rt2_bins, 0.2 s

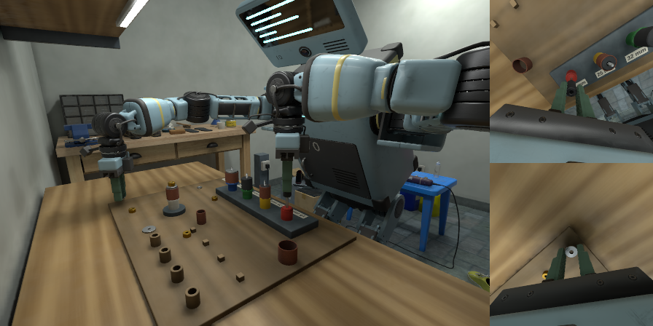R 697 -260 37, 1 -2 -100, -46 -89 1, 23. L 401 139 115, 0 0 -100, -71 -70 0, 18. Base. Camera 780 526 308, -55 -80 -25, -82 57 -3

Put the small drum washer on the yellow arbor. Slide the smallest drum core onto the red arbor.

0 127 129 159 128 128 128 218 128 128 113 128 128 128 229 128 128 128
